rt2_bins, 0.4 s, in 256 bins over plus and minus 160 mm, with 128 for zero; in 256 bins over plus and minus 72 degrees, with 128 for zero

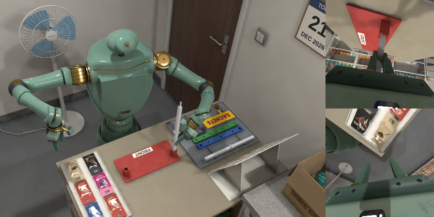R 398 -408 175, 0 1 -100, 87 -49 0, 55. L 519 179 123, 12 -70 -70, 99 17 0, 16. Base. Camera 1577 -382 1543, -65 29 -70, 34 94 7

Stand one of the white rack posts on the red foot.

0 128 128 128 128 128 128 128 128 128 120 128 128 128 255 128 128 128
